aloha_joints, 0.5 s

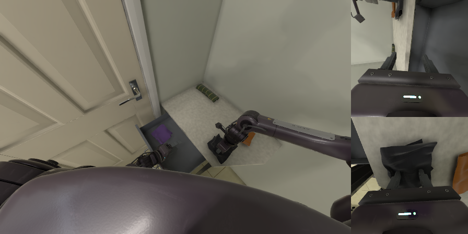R joints 68 53 -101 107 -65 -21 94, 375 -221 815, 0 0 -100, 73 -68 0, 50. L joints -13 46 -55 107 15 4 -70, 351 36 819, 66 -66 -34, -24 24 -94, 70. Torso joints 790. Base. Head 9 57. Camera 121 10 1487, 53 8 -84, 15 -99 0
[-0.220, 0.797, -0.967, 1.869, 0.258, 0.063, -1.215, 0.64, 1.185, 0.932, -1.771, 1.873, -1.138, -0.362, 1.633, 0.46, 0.790, 0.000, 0.000, 0.000, 0.152, 0.998]

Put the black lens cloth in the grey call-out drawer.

[-0.220, 0.797, -0.967, 1.869, 0.258, 0.063, -1.214, 0.64, 1.220, 0.804, -1.779, 1.761, -1.151, -0.320, 1.597, 0.46, 0.790, 0.000, 0.000, 0.000, 0.153, 0.998]
